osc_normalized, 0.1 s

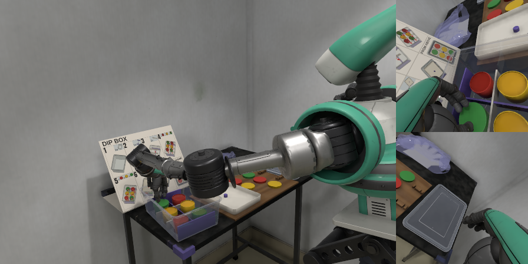R 354 -385 999, 1 0 -100, 100 1 1, 96, tips 15 -12 123, 21 106 124, 4 106 125, -13 107 122, -28 104 102. L 609 354 863, -1 1 -100, -57 82 1, 23, tips 15 -29 124, 23 -68 126, 6 -67 126, -10 -40 67, -22 -39 60. Base. Camera -222 845 1341, 74 -62 -24, -65 -76 -5

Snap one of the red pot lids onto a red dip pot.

[0.000, 0.000, 0.000, 0.000, 0.000, 0.000, -1.00, 0.000, 0.000, 0.000, 0.000, 0.000, 0.000, 0.000, 0.000, 0.000, 0.000, 0.000, 0.000, 0.000, 0.000, 0.000, 0.000, 0.000, 0.000, 0.000, 0.000, 0.000, 0.51, 0.000, 0.000, 0.000, 0.000, 0.004, -0.007, 0.000, 0.006, -0.006, 0.000, 0.000, 0.000, 0.000, 0.000, 0.000, 0.000, 0.000, 0.000]
